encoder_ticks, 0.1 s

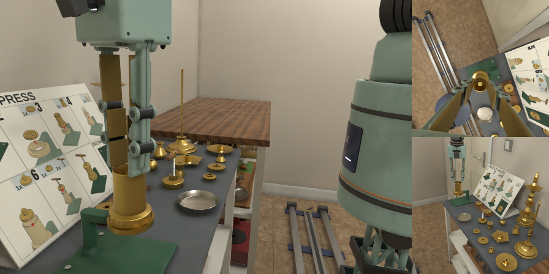R joints -38 40 117 0 23 -23, 565 418 198, 0 0 -100, 88 -48 0, 44. Torso joints 217. Camera 361 801 344, 20 -94 -26, -98 -22 3
1616,2506,3376,2049,2310,1783,44,217

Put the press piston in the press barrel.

1623,2493,3382,2050,2316,1770,44,216
